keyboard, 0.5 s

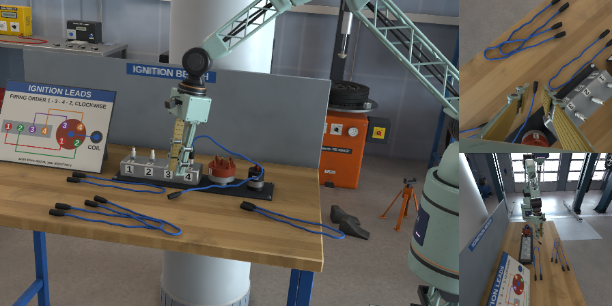R -126 577 1446, -14 99 -8, -55 -1 84, 34. Base. Camera 692, 2 34 94, 100 -7 0

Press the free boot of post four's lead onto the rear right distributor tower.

> d4 f31 w2 k2 e1 j2
